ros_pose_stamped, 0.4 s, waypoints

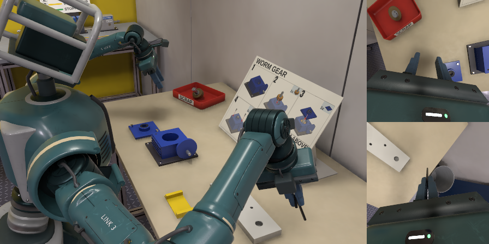R 453 -388 184, 44 0 -90, 74 -57 36, 4. L 436 402 161, 42 0 -91, -41 -89 -19, 40. Base. Camera 29 -831 666, 33 82 -47, 92 -38 -2
right_pose: {position: {x: 0.4531, y: -0.3876, z: 0.1844}, orientation: {x: 0.862, y: 0.454, z: 0.199, w: 0.104}}
right_gripper: {position: 0.0043}
left_pose: {position: {x: 0.4360, y: 0.4021, z: 0.1605}, orientation: {x: -0.951, y: 0.225, z: -0.208, w: 0.052}}
left_gripper: {position: 0.0403}
base: {forward: 0.0000, left: 0.0000, turn_left: 0.000}

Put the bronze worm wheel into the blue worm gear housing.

right_pose: {position: {x: 0.4531, y: -0.3875, z: 0.1841}, orientation: {x: 0.862, y: 0.454, z: 0.199, w: 0.103}}
right_gripper: {position: 0.0005}
left_pose: {position: {x: 0.4031, y: 0.3184, z: 0.1719}, orientation: {x: -0.895, y: 0.425, z: -0.130, w: 0.030}}
base: {forward: 0.0000, left: 0.0002, turn_left: -0.001}
